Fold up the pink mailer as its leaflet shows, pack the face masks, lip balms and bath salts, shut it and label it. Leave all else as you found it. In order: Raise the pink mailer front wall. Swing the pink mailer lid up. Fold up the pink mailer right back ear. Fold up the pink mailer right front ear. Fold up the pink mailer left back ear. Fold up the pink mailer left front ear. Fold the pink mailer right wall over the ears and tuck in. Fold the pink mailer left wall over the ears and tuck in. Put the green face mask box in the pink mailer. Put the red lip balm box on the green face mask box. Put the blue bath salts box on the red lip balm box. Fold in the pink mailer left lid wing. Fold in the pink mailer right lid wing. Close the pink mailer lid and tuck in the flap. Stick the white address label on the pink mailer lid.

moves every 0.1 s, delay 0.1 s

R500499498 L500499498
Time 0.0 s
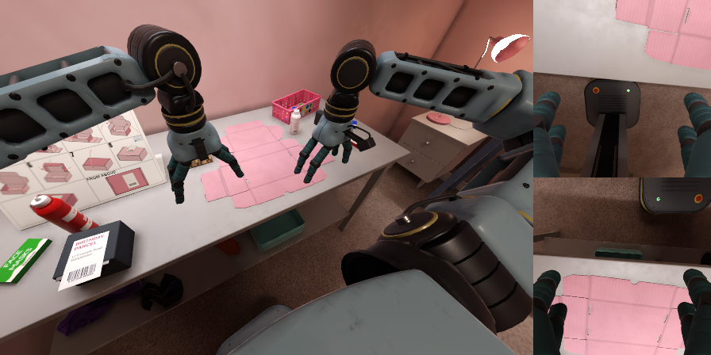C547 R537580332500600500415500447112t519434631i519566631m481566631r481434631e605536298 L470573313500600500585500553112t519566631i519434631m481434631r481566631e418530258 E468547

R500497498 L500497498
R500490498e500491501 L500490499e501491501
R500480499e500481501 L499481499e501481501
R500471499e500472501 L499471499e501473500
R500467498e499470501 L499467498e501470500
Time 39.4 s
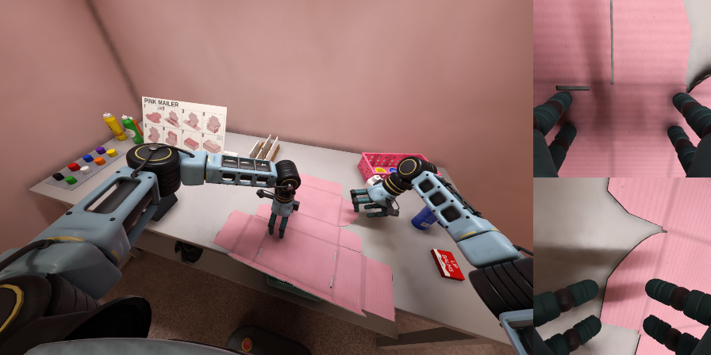C544 R585637342462592503409462515036t518474610i519526611m481526611r481474611e600581264 L515641334500600500539500592094t519555631i519445631m481445631r481555631e443565318 E517545

R496520502
R495523502499500499500 Lm500500501
R495519502
R492512504 Li500498501r500499501
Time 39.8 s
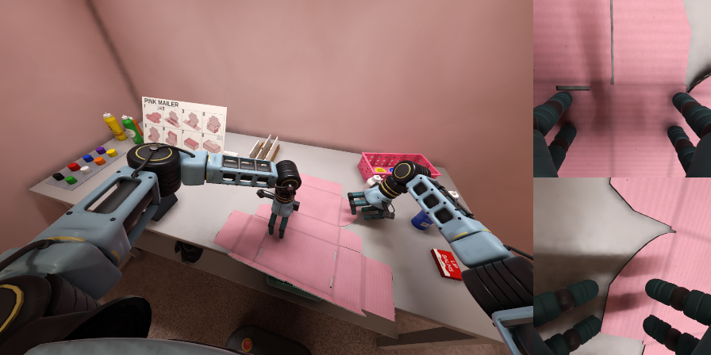C544 R584642342463593502408463515036t518474610i519526611m481526611r481474611e598583265 L515641334500600500539500592094t519555631i519445631m481445631r481555631e443565318 E517545

R488506505501501499500 Lm500500501
R488500505508502498500e510505488
R491497502515504497500
R492496501521504497500 Li500498500
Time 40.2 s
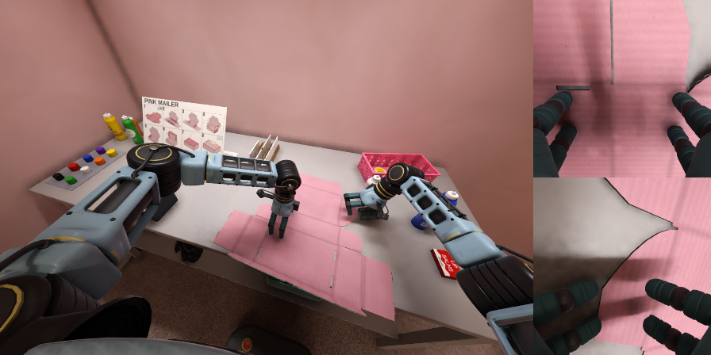C544 R582644344464593506408464515036t518474610i519526611m481526611r481473611e597584266 L515641334500600500539500592094t519555631i519445631m481445631r481555631e443565319 E517545

R493495499524504497500 L499511498500500500500
R493495500525506496500
R492495500524508495500r500502498
R492495501521511495500r500503497
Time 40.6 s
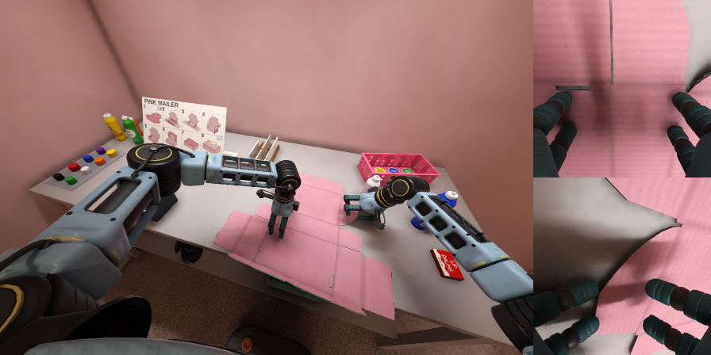C544 R581643344470591530407465512036t518474610i519526611m481526611r481471613e606588254 L515641334499600500538500592094t519555631i519445631m481445631r481555631e443565318 E517545

R491495502517514496500t500499501
R491495504513517497500r500504497 Lt499500499
R491496505510521498500r500504496
R492496505506524498500 Li500498499
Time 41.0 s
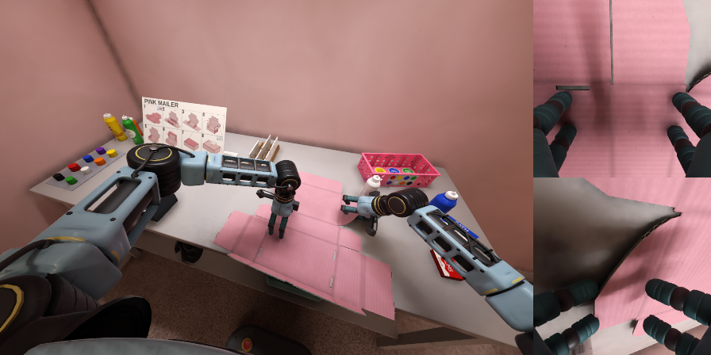C544 R580641345481585549408467521037t518473611i519526611m481526611r481472612e610590245 L515641334500600500538500592094t519555631i519445631m481445631r481555631e442565318 E517545

R493496506504525499500m500499500r500502499
R496496506500525501500t500503499i500496499m500496499r500504499
R498497505498523502500t500505497i500494497m500494497r500506498 Lt501500501
R499498503498517503500t500506497i500493497m500494497
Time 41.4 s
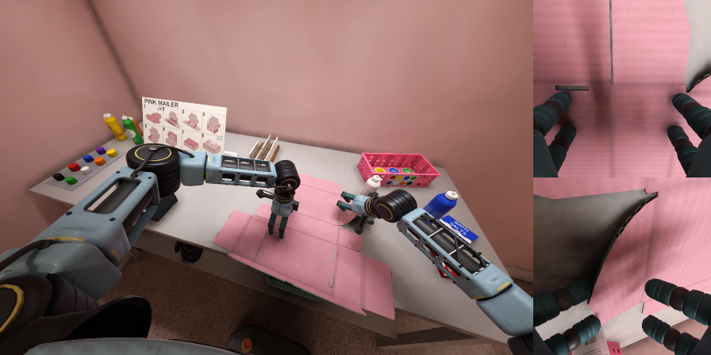C544 R580640347495583555416467543036t518472612i519525611m481524610r481473611e609593245 L515641334500600500538500592094t518555630i519445631m481445631r481555631e442566318 E517545

R499498502t500507496i500494497m500494497r500506498 Li500499500
Rt500505497i500497498m500497498r500503498
Ri500500499m500499499r500500499
Rt500501499i500502500m500502501
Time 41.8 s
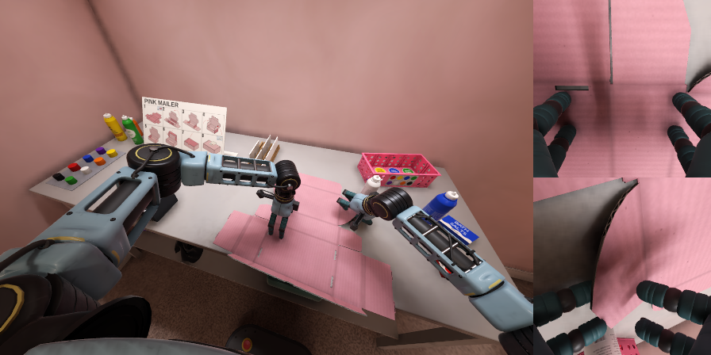C544 R580640347500584554422466552026t518476609i519519607m481519607r481479609e607594246 L515641334500600499538501592095t519555631i519444631m481445631r481555631e443566318 E517545

Ri500503501
R498499500499500501500i500503501m500503502r500498501 Li500500501
R499500501494501506500m500502501 Lm500501501
R501501502489502513500t500501500r500498501
R503502503485502519500
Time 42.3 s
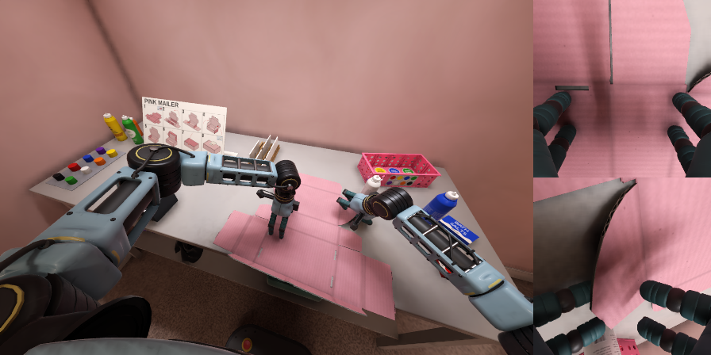C544 R580640347499585553422466553030t518476609i519522608m481521608r481477609e607593246 L515641334500600499538501592095t519555631i519444631m481445631r481555631e443566318 E517545

R504502503484503522500m500501500
R504502503483502522500t500501499i500501500
R504502502484502522500r500499500 Li500501500
R503501502488501516500t500498501i500504502m500504502r500497501
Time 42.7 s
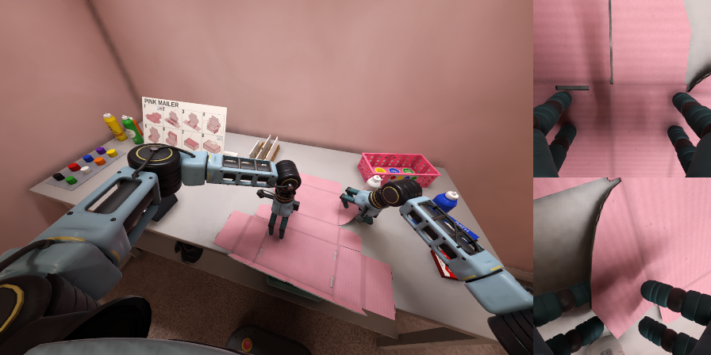C544 R581641348482590539432460561030t518476610i519522608m481522609r481476609e605592251 L515641334500600499538501592095t519555631i519444631m481445631r481555631e443566318 E517545

Rt500497501m500504502 Lr500498500
R500499500497501504500t500497502
Ri500502501m500502501r500499501
hold
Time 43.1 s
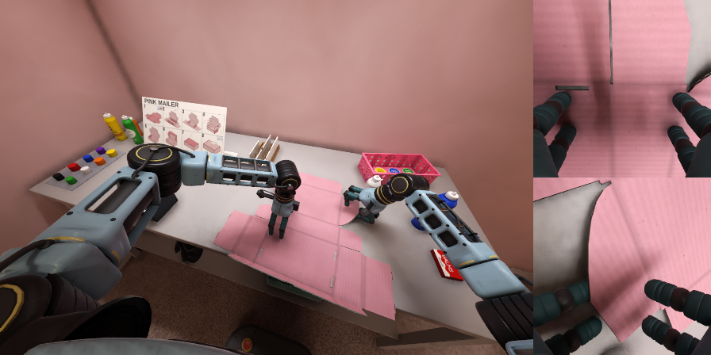C544 R582642348469590530438457566036t519473611i519525610m481525610r481474610e603591255 L515641334500600499538501592095t519555631i519444631m481445631r481555631e443566318 E517545

Lr500498501
R500500500t500500499 L499500500500500500500
Rt500501499 Lt500499500
Lr500497501
Rt500501499
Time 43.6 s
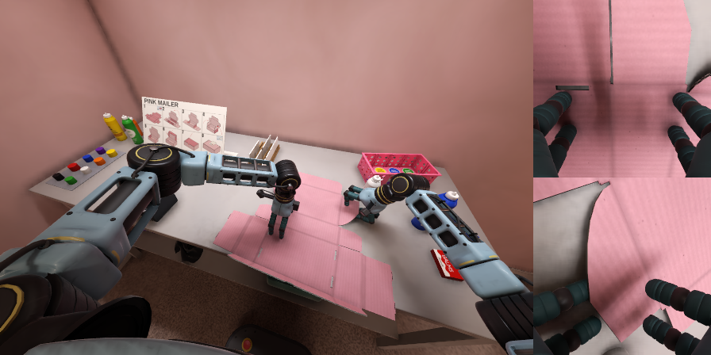C544 R582642348469590530439457566037t519473612i519526610m481526611r481474611e603591254 L515641334500600499538501592094t519555631i519445631m481445631r481555631e443565318 E517545

Li500501500m500502500
Rt500501499 L499499499
Lt500501500
hold
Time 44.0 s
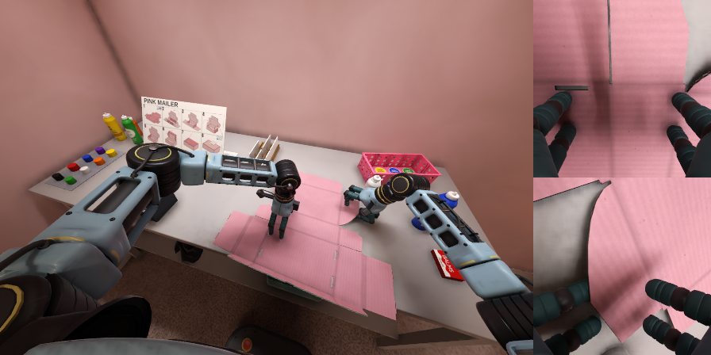C545 R582641347469590530439457566037t519473611i519526610m481526611r481474611e603591254 L515641334500600499538501592093t519555631i519445631m481445631r481555631e442565318 E517545

hold
Lr500499500
R497499501501499500500 Lt499503500i500497500m500498500r500501500
R493498504504497500500 Lr500502500
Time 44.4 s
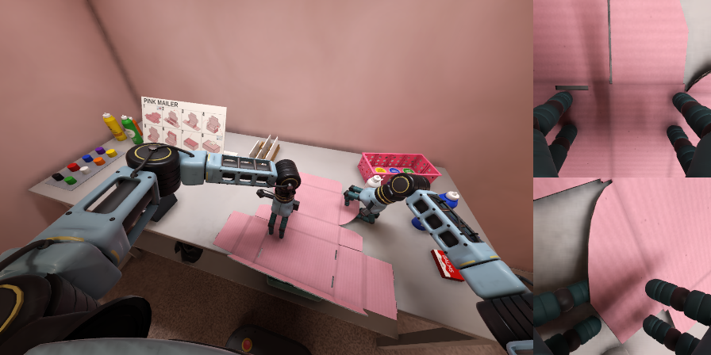C545 R582641347469590530439457566036t519474611i519526610m481526611r481474611e603591254 L515641334500600499538501592094t519555631i519445631m481446631r481555631e442565318 E517545

R489497507508495500500 Lm500497500
R487497509510494500500 Lt501500500r500502500
R488497508510494500500 Lr500502500
hold
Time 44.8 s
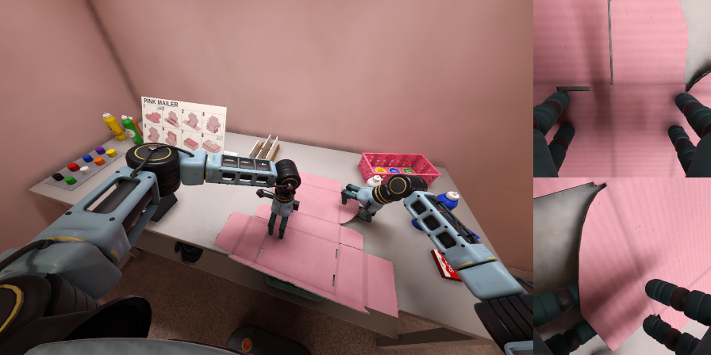C545 R579641350468588535436452560036t519474611i519526610m481526611r481474611e602592254 L515640334500600499538501592099t518558631i519443631m481443631r481556631e442565318 E517545

L500496499501500500500
R497499500 L499486498r500501500
L496477491
L490473478
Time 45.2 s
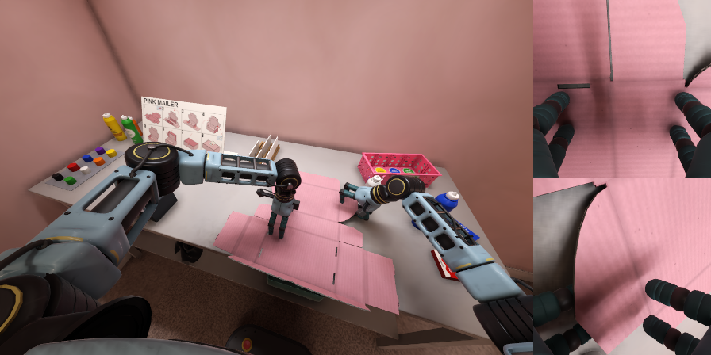C545 R577641351466586538434450556036t519474611i519526610m481526611r481474611e602592253 L515639333500600500538500592099t519557631i519443631m481442631r481558631e442565317 E517545

L484476463r500499500
L477485447
L476500444
L479518453
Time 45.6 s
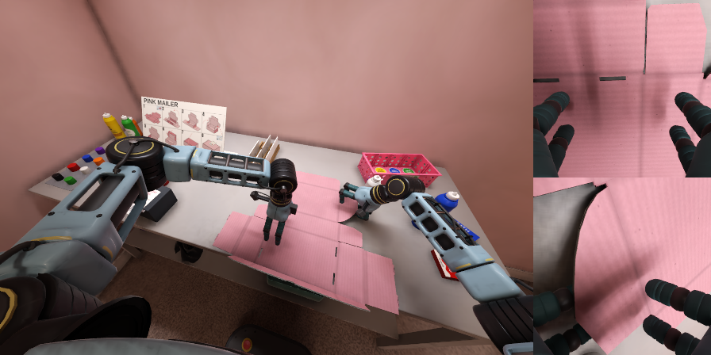C545 R577641351466586538434449556036t519474610i519526610m481526611r481474611e602592253 L510632323500600501538499592099t519557631i519443631m481442631r481557631e436561317 E517545

L486531468
L492535482
R496493501504498502500 L496529492
R487479504511492507500 L498518496
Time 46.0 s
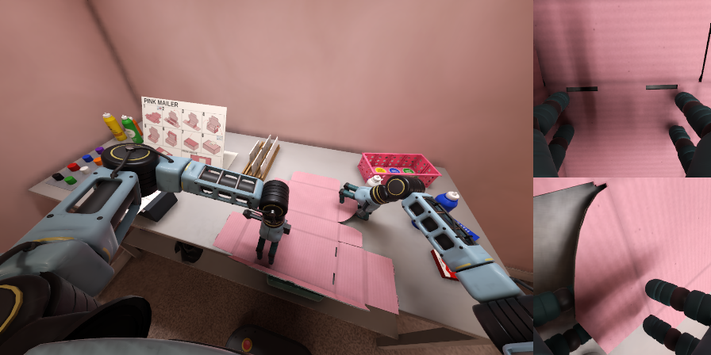C545 R577641351466586538434450556036t519474611i519526610m481526611r481474611e602592253 L506640313500600500538500592099t519557631i519443631m481442631r481557631e432564316 E517545

R480466504516483510500 Lm500501500
R477457501517474510500 Lt499500500
R478455496516468506500t501500500 L499510498t499499500
R480456489515466500500
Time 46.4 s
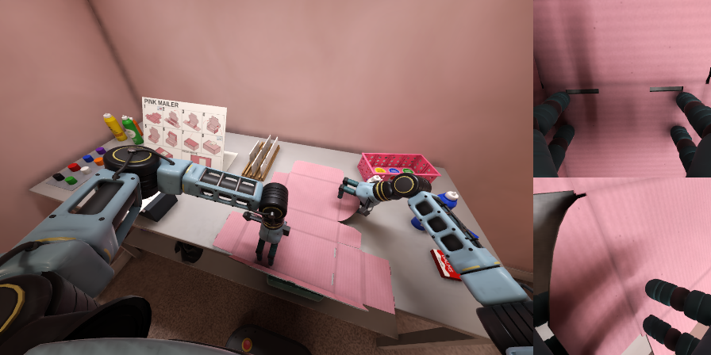C544 R572631352452576543431437535037t519473611i519526610m481526611r481474611e603593252 L506641313500600500538500592099t519558631i519443631m481443631r481558631e432566317 E517545

R481459484516465495500
R481461479516465492500 Lt499498501
R482464476517464491500 Lr500498501
R482467472516464490500t500502498 Lm500500501
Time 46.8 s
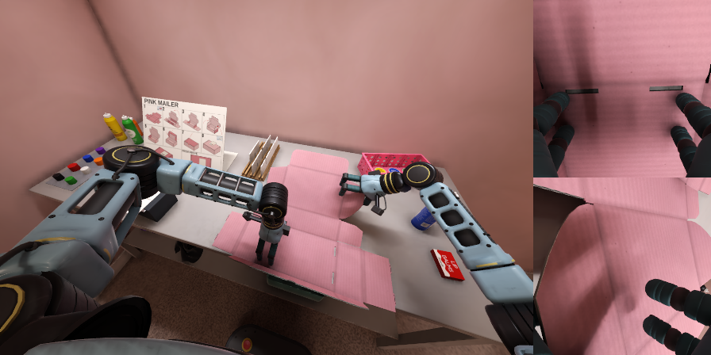C544 R566619347441572536422437497038t519472612i519526610m481526611r481474611e604591252 L506641313500600500538500593099t518558631i519443631m481443631r481559630e432566317 E517545

R483470469516464489500 Li500500501r500497501
R483472465515464488500
R482474460514464487500
R481476455513464487500t499502497 Lt500498500
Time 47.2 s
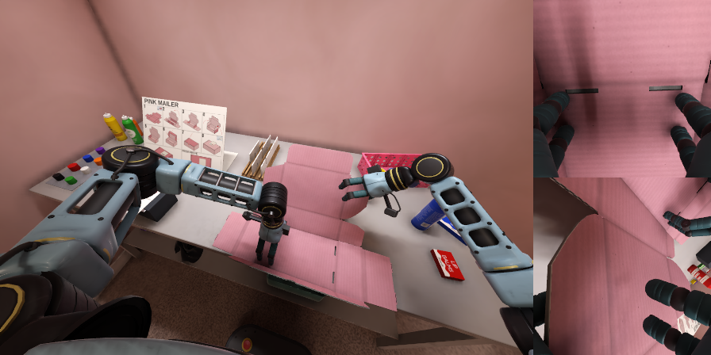C544 R561610338438574526424450458037t519472612i519526610m481526611r481474611e607589251 L506641313501600500538500593099t518558631i519443631m481443631r481558630e431566317 E517545

R479480450512465487500 Lr500496501
R479485446511467487500t499502498 Lm500500501r500496501
R482490451510473489500e512493487
R488494466506482492500 Lr500497502
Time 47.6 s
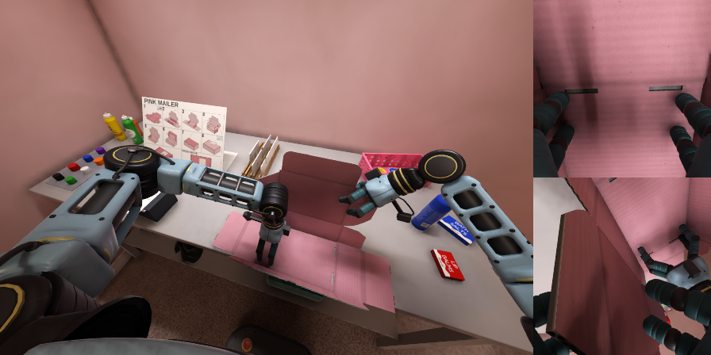C544 R555604323441579515439468427035t518475609i519526610m481526611r481474611e611587247 L506641313500600500538500593099t518558631i519442631m481442631r481558631e432566317 E517545

R494498481t501500500 Lt500498501
Lt500497501i500501500r500496502
R499500497t500499500
L499511498
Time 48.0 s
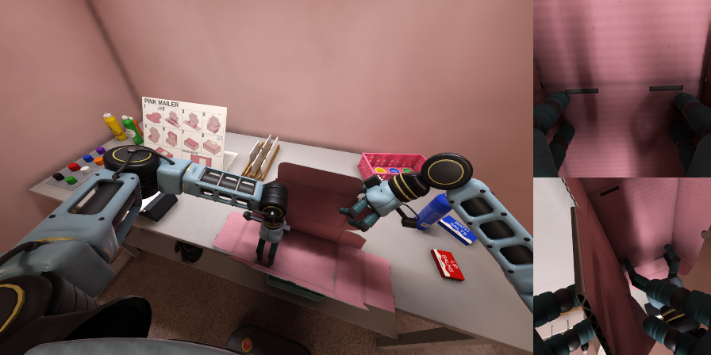C544 R553603316443582511447474419035t519475610i519526610m481526611r481474611e613586245 L506641313500600500538500593099t518557631i519442631m481443631r481558631e432566317 E517545

Rt500499501
L500500500500500500500
Rt500499501
hold
Lt501498501m500501500
Lr500497500
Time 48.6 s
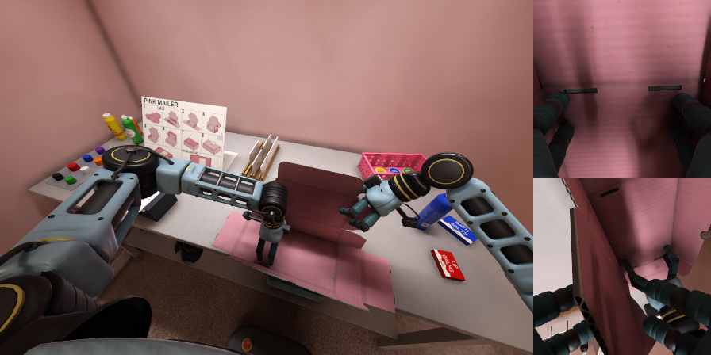C545 R553603316443582511447474419036t518474611i519526610m481526611r481474611e613585244 L506641313501600500538500593098t518556631i519442631m481442632r481557632e432565316 E517545

L499499499500500500500
Lt500500501
Lt500501500m500501500r500501500
Lr500502499
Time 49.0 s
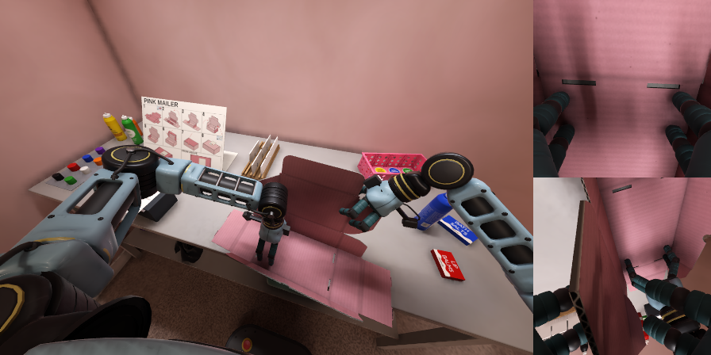C545 R553603316443582511447474419037t518473611i519526610m481526611r481474611e613585244 L506641313501600500538500593096t519555632i519443631m481443631r481553632e431565316 E517545

Lr500503499
Lt499502499r500503499
hold
Lr500502500
